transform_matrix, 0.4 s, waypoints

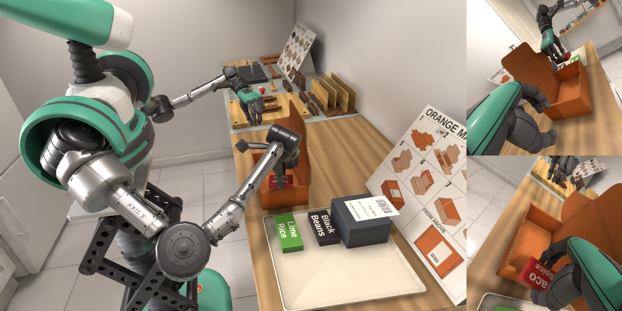R 458 -61 1001, 0 0 -100, 21 98 0, 40, tips 15 16 124, 23 71 126, 6 71 125, -10 43 56, -22 42 51. L 433 276 1025, 15 -38 -91, -33 85 -41, 36, tips 15 -21 124, 24 -73 125, 6 -73 125, -10 -40 66, -21 -39 59. Base. Camera 321 -757 1549, 1 84 -54, 99 -9 -12
right matrix: -0.977 0.213 0.005 0.458 0.213 0.977 -0.002 -0.061 -0.005 -0.001 -1.000 1.001; gripper: 0.040; thumb: 0.015 0.016 0.124; index: 0.023 0.071 0.126; middle: 0.006 0.071 0.125; ring: -0.010 0.043 0.056; little: -0.022 0.042 0.051
left matrix: -0.932 -0.332 0.147 0.433 -0.364 0.851 -0.379 0.276 0.000 -0.406 -0.914 1.025; gripper: 0.036; thumb: 0.015 -0.021 0.124; index: 0.024 -0.073 0.125; middle: 0.006 -0.073 0.125; ring: -0.010 -0.040 0.066; little: -0.021 -0.039 0.059
base: 0.000 0.000 0.000

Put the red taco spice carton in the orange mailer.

right matrix: -0.999 0.036 0.004 0.463 0.036 0.999 0.005 0.095 -0.004 0.005 -1.000 0.987; gripper: 0.025; thumb: 0.016 0.029 0.122; index: 0.023 0.064 0.124; middle: 0.006 0.065 0.123; ring: -0.011 0.044 0.055; little: -0.021 0.041 0.051
left matrix: -0.932 -0.332 0.147 0.433 -0.364 0.851 -0.380 0.276 0.001 -0.407 -0.913 1.025; gripper: 0.037
